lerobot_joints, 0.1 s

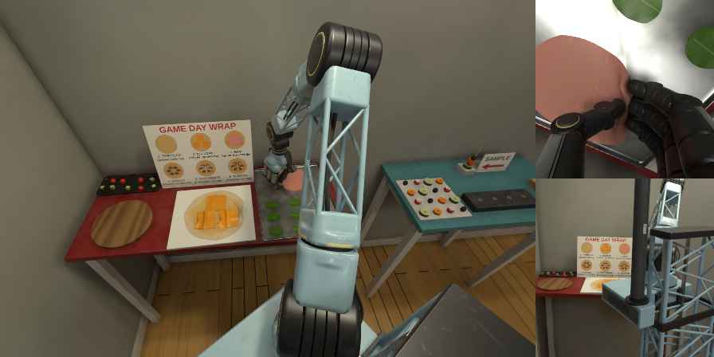R joints 48 44 19 105 -26 35 -101, 608 -366 26, 0 -2 -100, 3 100 -2, 2, tips 0 -11 173, 30 11 176, 0 14 176, -30 11 176. Torso joints 586. Base. Camera 4 154 839, 56 -43 -71, -60 -80 0
{"j1.pos": 47.8, "j2.pos": 44.0, "j3.pos": 19.2, "j4.pos": 104.7, "j5.pos": -25.5, "j6.pos": 34.9, "j7.pos": -100.8, "grip.pos": 1, "thumb_x.pos": 0.0, "thumb_y.pos": -10.9, "thumb_z.pos": 172.6, "index_x.pos": 30.3, "index_y.pos": 11.5, "index_z.pos": 176.1, "middle_x.pos": 0.0, "middle_y.pos": 13.9, "middle_z.pos": 176.4, "ring_x.pos": -30.3, "ring_y.pos": 10.9, "ring_z.pos": 176.2, "t1.pos": 585.5, "forward.pos": 0.0, "left.pos": 0.0, "turn_left.pos": 0.0}

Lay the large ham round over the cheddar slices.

{"j1.pos": 47.8, "j2.pos": 44.2, "j3.pos": 19.1, "j4.pos": 104.7, "j5.pos": -25.6, "j6.pos": 34.7, "j7.pos": -100.7, "grip.pos": 0, "thumb_x.pos": 0.0, "thumb_y.pos": -7.2, "thumb_z.pos": 171.4, "index_x.pos": 30.3, "index_y.pos": 10.1, "index_z.pos": 176.1, "middle_x.pos": 0.0, "middle_y.pos": 10.4, "middle_z.pos": 176.3, "ring_x.pos": -30.3, "ring_y.pos": 10.3, "ring_z.pos": 176.1, "t1.pos": 585.3, "forward.pos": 0.0, "left.pos": 0.0, "turn_left.pos": 0.0}
